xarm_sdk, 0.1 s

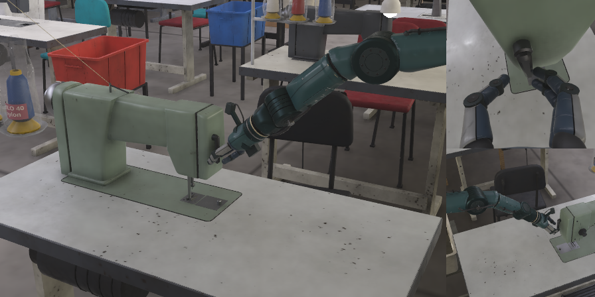R 723 133 144, 73 -3 -69, -16 -98 -13, 30, tips 0 -22 122, 10 23 123, -10 22 123. Camera 90 1220 685, 46 -80 -38, -87 -49 -1
arm.set_servo_cartesian([722.6, 132.7, 144.3, -169.0, -45.7, -17.5])
arm.set_gripper_position(243)
arm.move_thumb(0.0, -22.3, 122.3)
arm.move_index(9.7, 23.1, 123.2)
arm.move_middle(-9.7, 21.8, 123.3)

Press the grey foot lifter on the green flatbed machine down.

arm.set_servo_cartesian([719.2, 129.7, 146.1, -171.9, -46.4, -15.4])
arm.set_gripper_position(300)
arm.move_thumb(0.0, -26.1, 122.3)
arm.move_index(9.7, 25.7, 122.7)
arm.move_middle(-9.7, 25.7, 123.3)
